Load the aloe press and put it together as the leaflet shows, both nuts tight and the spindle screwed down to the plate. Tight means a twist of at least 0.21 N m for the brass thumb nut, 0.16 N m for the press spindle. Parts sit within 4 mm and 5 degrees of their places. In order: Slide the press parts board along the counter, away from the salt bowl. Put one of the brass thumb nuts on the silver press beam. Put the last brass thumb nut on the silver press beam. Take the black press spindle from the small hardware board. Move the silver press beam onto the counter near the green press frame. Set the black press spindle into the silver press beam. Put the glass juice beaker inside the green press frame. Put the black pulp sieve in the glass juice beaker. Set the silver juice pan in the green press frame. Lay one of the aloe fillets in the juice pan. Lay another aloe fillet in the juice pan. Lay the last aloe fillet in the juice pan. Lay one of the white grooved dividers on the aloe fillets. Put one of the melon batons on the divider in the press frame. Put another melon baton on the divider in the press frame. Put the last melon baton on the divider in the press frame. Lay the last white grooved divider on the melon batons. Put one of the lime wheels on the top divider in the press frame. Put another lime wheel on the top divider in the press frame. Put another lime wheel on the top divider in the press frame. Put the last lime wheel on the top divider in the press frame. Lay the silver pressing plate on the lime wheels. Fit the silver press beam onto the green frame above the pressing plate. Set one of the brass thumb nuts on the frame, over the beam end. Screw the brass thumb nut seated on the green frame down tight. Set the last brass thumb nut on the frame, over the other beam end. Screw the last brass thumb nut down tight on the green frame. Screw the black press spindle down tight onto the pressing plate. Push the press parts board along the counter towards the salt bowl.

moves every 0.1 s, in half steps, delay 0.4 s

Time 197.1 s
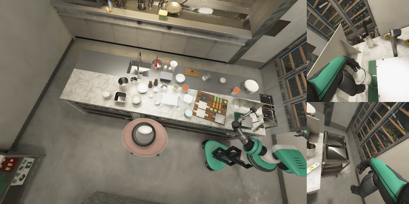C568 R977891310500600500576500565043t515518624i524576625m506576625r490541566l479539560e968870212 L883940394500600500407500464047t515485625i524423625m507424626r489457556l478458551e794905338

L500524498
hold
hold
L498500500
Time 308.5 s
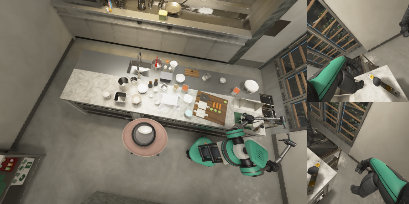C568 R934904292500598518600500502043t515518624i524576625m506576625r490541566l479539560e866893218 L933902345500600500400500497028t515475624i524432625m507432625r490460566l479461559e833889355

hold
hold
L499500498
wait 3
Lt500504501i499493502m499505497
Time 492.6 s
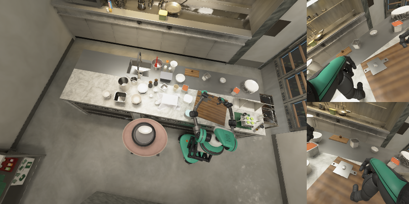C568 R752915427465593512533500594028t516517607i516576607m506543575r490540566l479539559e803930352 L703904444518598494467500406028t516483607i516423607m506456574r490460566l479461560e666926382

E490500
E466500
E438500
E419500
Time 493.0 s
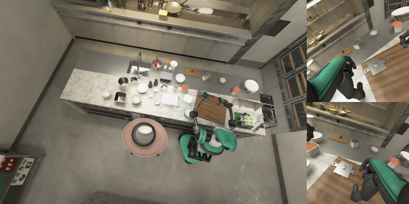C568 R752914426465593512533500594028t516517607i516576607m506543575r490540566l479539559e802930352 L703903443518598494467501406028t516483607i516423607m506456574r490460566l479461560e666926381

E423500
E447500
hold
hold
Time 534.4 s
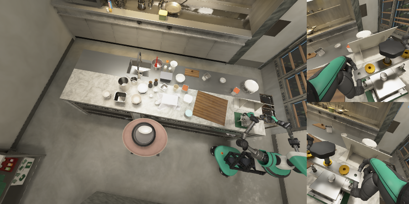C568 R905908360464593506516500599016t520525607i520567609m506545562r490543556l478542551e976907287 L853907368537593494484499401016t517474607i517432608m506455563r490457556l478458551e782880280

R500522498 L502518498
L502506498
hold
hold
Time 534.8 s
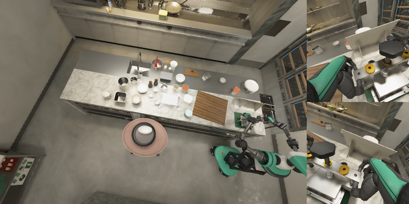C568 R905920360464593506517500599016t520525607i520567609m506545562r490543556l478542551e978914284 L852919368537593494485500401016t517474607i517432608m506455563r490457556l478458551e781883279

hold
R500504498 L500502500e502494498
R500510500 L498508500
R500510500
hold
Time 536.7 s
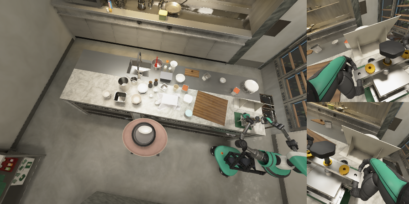C568 R905926360464593506517500599016t520525607i520567609m506545562r490543556l478542551e979917282 L853925369537593494485500401016t517475607i518432608m506455563r490457556l478458551e781884279

R502522500t501519491i501481490 L500520500
R502518500t500514494i500485492 L500516500t502484494i503515493
R502510500t500505498i500495498 L500510500t501494498i501505498
Rt501500500i501500500 Lt499501500i499500500
Rt501498500i501501500 Lt499502500i499498500
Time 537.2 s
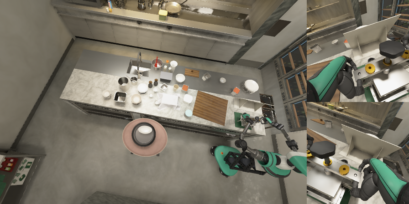C568 R905928360464593506516500599016t520525607i520567609m506545562r490543556l478542551e979918282 L853927369537593494485500401016t517475607i518432608m506455563r490457556l478458551e781884279

Rt500497500i501502500 Lt499502500i499498500
Rt500497500i501502500 Lt500502500i500497500
Rt499494501i500507500m500499502r500499501l500499501 Lt499505500i499494500m500501502r500501501l500501501
Rt498495499i498507499m500499506r500499502 Lt499506499i499494499m500501505r500501502l500500503
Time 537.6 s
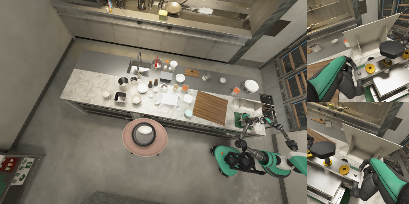C568 R906930360464593506516500599017t520524608i519568609m506545562r490543556l478542551e979919281 L853929369537593494485500401018t517476607i518432609m506455563r490457556l478458551e781884279

Rt497498499i497505499r500498506l501498505 Lt499503499m500500506r500502506l501502505
Rm500500506r500499504l501499503 L500500498i500499499m500500506r500501504l500501503
Rm500500506l501499505 Lm500500505r500503504l501502503
Ri499500500r501498503l500499504 Lm500501505r500502504l501501503
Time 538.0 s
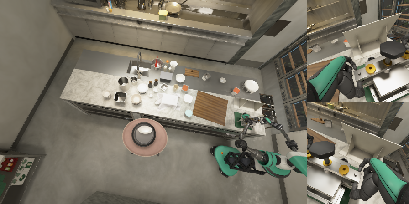C568 R906930360464593506517500599025t519519608i520573609m506544564r490542556l478542551e979919281 L853928369537593494485500401024t516480607i517426609m506455564r490457556l478459552e781884279

Rm500500503l500499504 Ll501501503
Rr500499503
Lr500499501l500500501
Lr500499501
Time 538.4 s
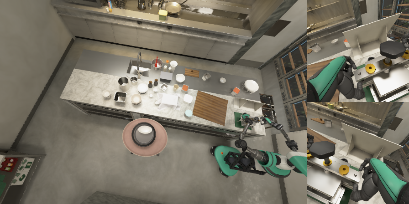C568 R906930360464593506516500599027t517518607i517576608m506544572r490541561l479540556e979919281 L853928369537593494485500401027t516482606i516424607m506456572r490460562l478461556e781884279

R504490499r500501501 L496490501r500499501
R512472498r500501501 L490474501
R522452495r500501501e517476506 L478454505
R533438494 L467442506
R537438493 L462444505
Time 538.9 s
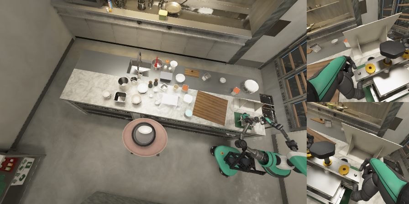C568 R906930360464593506516500599027t517518607i516576608m506544574r490539565l478539559e979919281 L853928369537593494485500401027t516482606i516424607m506457574r490460565l479461559e781884279

R534448496 L468454504
R520468495 L478472503
R510486499
R502496500
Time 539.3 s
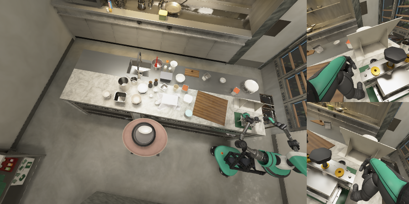C568 R911920359464593506517500599027t517518607i516576608m506544574r490540566l478539559e982916282 L847920370537593494485500401027t516482606i516424607m506457574r490460566l479461559e780884278

hold
L502498500
hold
hold
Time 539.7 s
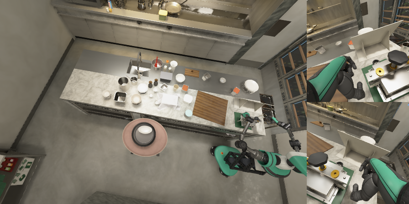C568 R914915358464593506516500599027t517518607i516576608m506544574r490540566l478539559e984913282 L844915370537593494485500401027t516482606i516424607m506457574r490460566l479461559e779883276

hold
hold
L500498500
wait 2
R500484500
R500466500
R500446500
R500440500
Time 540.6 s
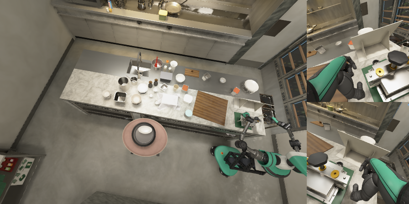C568 R914915359464593506516500599027t517518607i516576608m506544574r490540566l478539559e984913282 L844914370537593494485500401027t516482606i516424607m506457574r490460566l479461559e779883277

R500446500
R500460500
R502478500
hold
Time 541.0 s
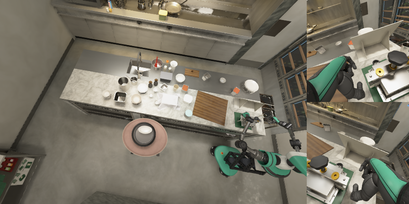C568 R914909359464593506516500599027t517518607i516576608m506544574r490540566l478539559e983910283 L844914370537593494485500401027t516482606i516424607m506457574r490460566l479461559e780883277

hold
hold
Rt500500501i500501502m500500501
Rt501496508i500507510m499501512
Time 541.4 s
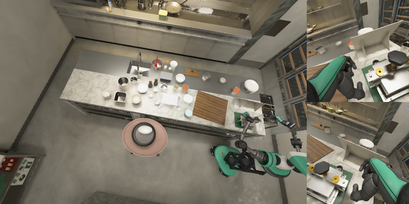C568 R914901359464593506516500599027t517518607i516576608m506544574r490540566l478539559e982905286 L844914370537593494485500401027t516482606i516424607m506457574r490460566l479461559e780883277

Rt503486515i502518516m499513534
Rt499476514i504524512m499543546
Rt498477508i507519505m501557536
Rt500485501i503507501m501541514
Rt499495500i503503500m501523501
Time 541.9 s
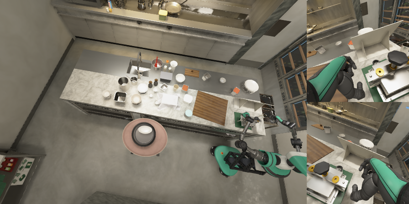C568 R914901359464593506516500599032t517515612i516582616m506544583r490540566l478539559e982905286 L844914370537593494485500401027t516482606i516424607m506457574r490460566l479461559e780883277

Rt498497499m501510499
hold
Rm500502500
R496494501500498500500t500507502i501494501m500493500 L500490500
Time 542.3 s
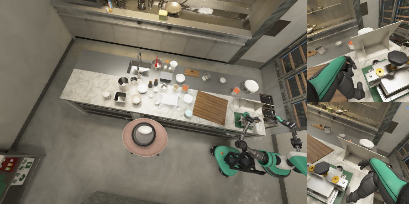C568 R914901359464593506516500599096t517490623i522604625m506599626r490540566l478539559e982905286 L844914370537593494485500401027t516482606i516424607m506457574r490460566l479461559e780883277

R490484501499494496500t500513502i500489501m500488500 L500470500
R474480503500484488500t500514501i500490500m500488500 L498444498e504482503
R454488506503470477500i500494498m500488500 L495422495e504478503
R439496510504458469500i500493499m500488500 L483422482500490512500e502476498
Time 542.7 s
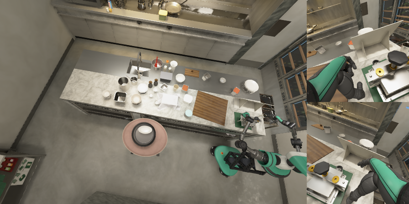C568 R914901359464593506516500599096t515488623i523604625m506606625r490540566l478539559e982905286 L844914370537593494485500401027t516482606i516424607m506457574r490460566l479461559e780883277

R429500511503450463500i500489500m500488500 L467448462498472531500
R429504509505450463500t500502498i500487500m500488500 L453472450498460545500
R436518506506456467500t500508500i500490500m500495500 L451486448500456546500
R454540506503468477500t500512500m500496500 L458490455499464538500
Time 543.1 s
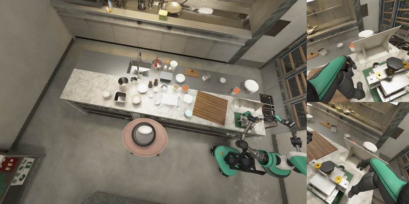C568 R908898360473596502502498600071t515504627i523591625m506590625r490540566l478539559e977901288 L843902369537593494485500401027t516482606i517424607m506457574r490460566l479461559e780880277

R476562503501484490500t500511500m500498500 L470492468500472528500
R492566503i500495499m500494499r500500499 L481496480498484518500
R500554500t500500499i500499500m500499500r500500501 L493498491499492510500
R502534500t500503500i500499500m500499500r500500501
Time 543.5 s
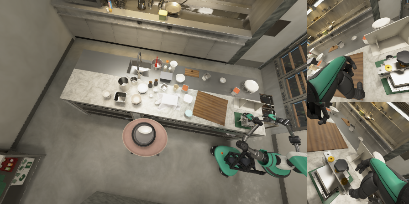C568 R896901361497600500469500595053t515509625i523577625m506578625r490540566l478539559e966893293 L834897360511599500512499401027t516482606i517424607m506457574r490460566l479461559e779877275

Rt500501500i500502500m500502500
Rm500501500
hold
hold
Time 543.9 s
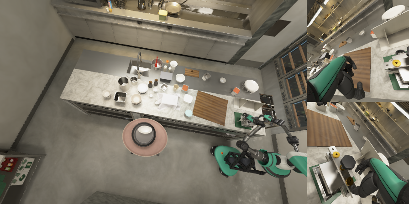C568 R894912362500600500465500594042t515517624i523574625m506574625r490540566l478539559e964898292 L830897357500600500522500402027t516482606i517424607m506457574r490460566l479461559e779877274

hold
L500500500
R500500500
L498502500
hold
L500502500
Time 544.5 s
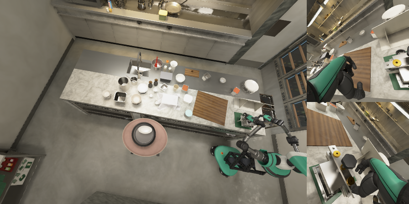C568 R894913362499600500465500594042t515518624i523575625m506575625r490540566l478539559e965899292 L830897357500600500522500402027t516482606i517424607m506457574r490460566l479461559e779877274

hold
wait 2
R502510498
R503522496502498498500e514508496
R503530494
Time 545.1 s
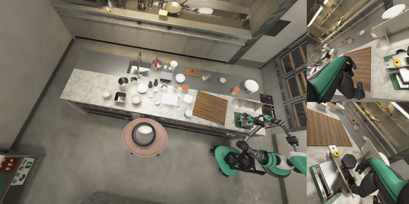C568 R894913362499600500465500594042t515518624i523575625m506575625r490540566l478539559e965900292 L829897357500600500522500402027t516482606i517424607m506457574r490460566l479461559e779877274

R503528496
R502526498
R502524500
R500514500
hold
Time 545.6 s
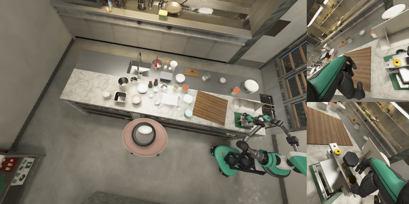C568 R894917361500600500465500594042t515518624i523575625m506575625r490540566l478539559e967901291 L829897357500600500522500402027t516482606i517424607m506457574r490460566l479461559e779877274

hold
Rt500505500i500496500m500495500
hold
Ri500496500m500495500
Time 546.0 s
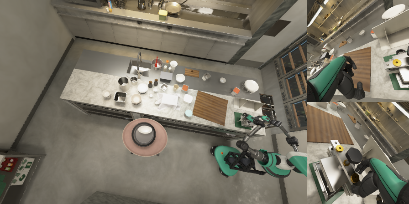C568 R894922361500600500465500594042t515518624i523575625m506575625r490540566l478539559e968904291 L829897357500600500522500402027t516482606i517424607m506457574r490460566l479461559e779877274

Rt500504500i500496500m500495500
Rt500504500m500495500
Rt500504500i500497500m500495500
Rt500504500i500496500m500495500
Rt500499500m500495500
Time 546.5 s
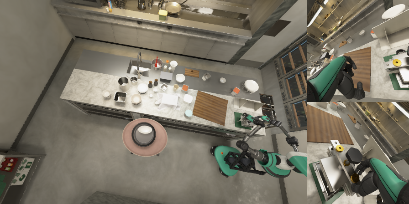C568 R894922361500600500465500594033t515522624i523571625m506570625r490540566l478539559e968904291 L830897357500600500522500402027t516482606i517424607m506457574r490460566l479461559e779877274

Rt500501500i500501500m500499500
Rt500506499i500500499m500499499r500500499
R500500498t501512497i500497499m500498498r500500497l501501497
Rt500508498i500498500m500498499
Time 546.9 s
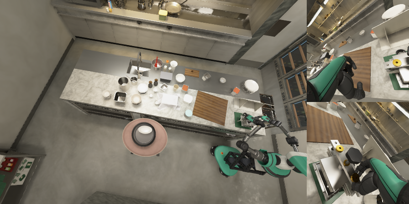C568 R894922361500600500465500594025t515526625i523568625m506564625r490540566l478539559e968904291 L829897357500600500522500402027t516482606i517424607m506457574r490460566l479461559e779877274

Rt500505499r500500497
Rt500505499i499496499m500497499r500500497l500500498
Rt501506499m499496499r500500497l500500498
Rr500500497l500500498
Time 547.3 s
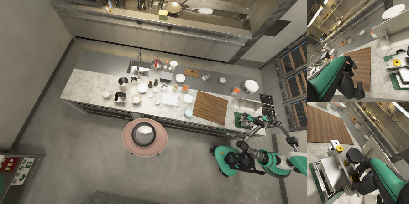C568 R894922361500600500465500593023t515528624i524568625m507564625r490540564l479540558e968904291 L829897357500600500522500402027t516482606i517424607m506457574r490460566l479461559e779877274

Rr500500497l500501498
R500496500m500497499l500501498
R500480500
R502460500r500501498l500501498
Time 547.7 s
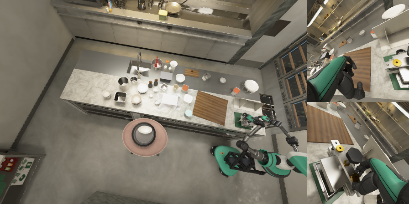C568 R894922361500600500465500594023t515527624i523567625m506564625r490540561l479540555e968904291 L829897357500600500522500402027t516482606i517424607m506457574r490460566l479461559e779877274

R506442499500492500500
R512440500500480500500t500508498
R516456500500460500500t500509498r499501499
R518478500500442500500t500510497i500495499m500496498
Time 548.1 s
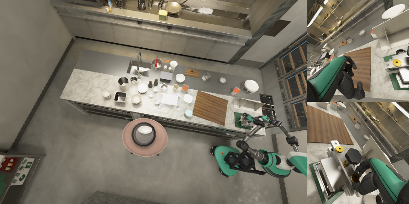C568 R894920361500600500465500594023t515527624i523567625m506563625r490540559l478541553e967903291 L830897357500600500522500402027t516482606i517424607m506457574r490460566l479461559e779877274

R518492500500432500500t501510497r500502499
R520496499498430502500t501511497i499494499m500494498
R522498499498430502500i499494499
R522498499500432500500
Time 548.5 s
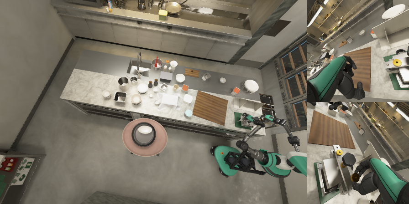C568 R896910361501600500452500588023t515527624i523568625m506563625r490541557l478542551e968898292 L829897357500600500522500402027t516482606i517424607m506457574r490460566l479461559e779877274

R518498500500436500500
R516502500500442500500
R512510500500460500500
R508516499500478500500
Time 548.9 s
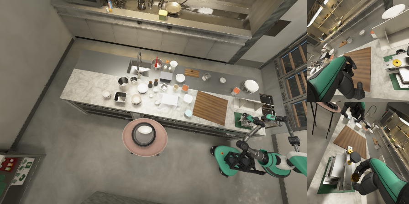C568 R901909361500600500414500551022t515528624i524567625m506563625r490543556l478542551e969898291 L830897357500600500522500402027t516482606i517424607m506457574r490460566l479461559e779877274

R504512497
hold
hold
hold
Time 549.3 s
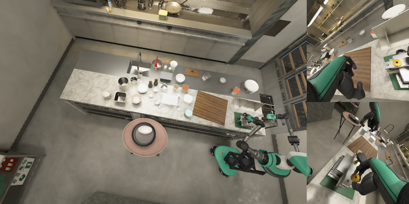C568 R903910361500600500402500520022t515528624i524567625m506563625r490543556l478542551e965896293 L829897357500600500522500402027t516482606i517424607m506457574r490460566l479461559e779877274

hold
R500502500
R500506500
R500510500
R500512500
R500512500500500502500
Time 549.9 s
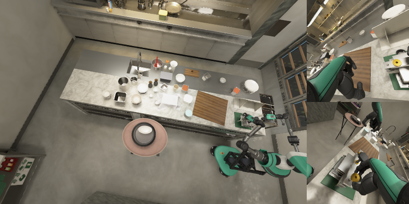C568 R904912360500600500401500517022t515528624i524567625m506563625r490543556l478542551e964896293 L829897357500600500522500402027t516482606i517424607m506457574r490460566l479461559e779877274

R500512500
R500510500
R500512500t501508498m500495498
R500512500t501506499i499495499m500496499
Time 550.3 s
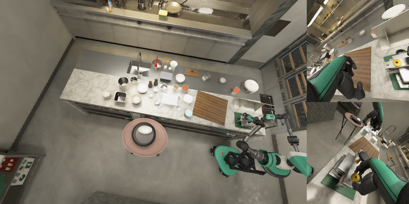C568 R904913361500600500401500517022t515528624i524567625m506563625r490543556l478542551e965897292 L830897357500600500522500402027t516482606i517424607m506457574r490460566l479461559e779877274

R500512500
R500510502t501507499i499496499
R500510500t501508498
R498512500500500502500
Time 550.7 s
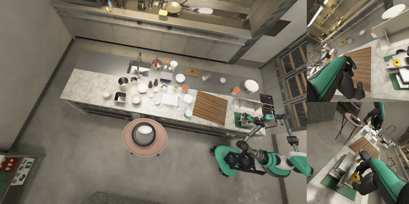C568 R904916361499600500401499517022t515528624i524567625m506563625r490543556l478542551e965899292 L830897357500600500522500402027t516482606i517424607m506457574r490460566l479461559e779877274

R500512500
R500512500
R500510500
R500508500
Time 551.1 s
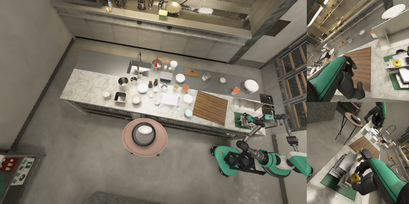C568 R903918361499600500401499517023t515527624i523567625m506563625r490543556l478542551e965900292 L829897357500600500522500402027t516482606i517424607m506457574r490460566l479461559e779877274

R500498500t500509499
R500498500t500509498i500495499m500497498
hold
hold
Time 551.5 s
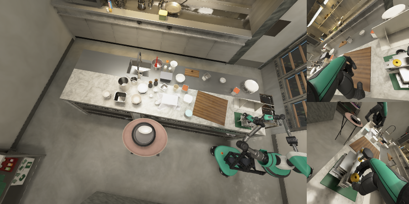C568 R903921361498600500401498517022t516527624i523567625m506562625r490543556l478542551e965902292 L829897357500600500522500402027t516482606i517424607m506457574r490460566l479461559e779877274

hold
hold
Rt500508499m500497499
Rt500504499i500498499m500499499
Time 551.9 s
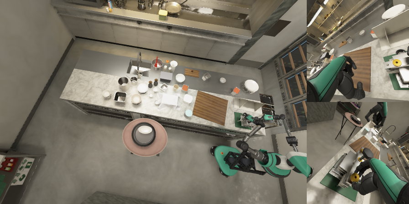C568 R903920361498600500401498517023t516527624i524567625m506563625r490543556l478542551e965902292 L830897357500600500522500402027t516482606i517424607m506457574r490460566l479461559e779877274

Rt500500499i500501500m500501500
Rt500499500m500501500
Rt500498500i500502500m500502500
Rt500498500i500502500m500502500
Rt500496500i500504500m500504500
Rt500497500i500502500m500506500r500499502l500499501
Rr500498504l501498503
Rr500499503l500499503
R500500498m500502500r500499506l501499505
R497502476
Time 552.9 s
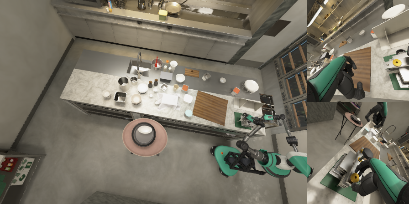C568 R903921361498600500401498517031t515523624i524571625m506567625r490543556l478542551e965902292 L829897357500600500522500402027t516482606i517424607m506457574r490460566l479461559e779877274

R493504446r500499505l500500503
R504504451l500500502
R524502487
R532500530
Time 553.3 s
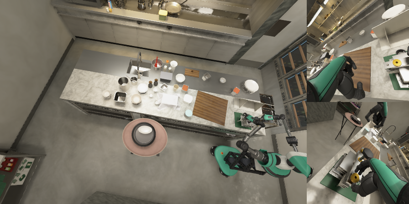C568 R903921361498600500401498517034t515522624i524572625m506572625r490541562l479540556e965902292 L829897357500600500522500402027t516482606i517424607m506457574r490460566l479461559e779877274

R526500559l500500501
R511500571m499494499
R499500569m499490499
R481500543i498493499m500496500
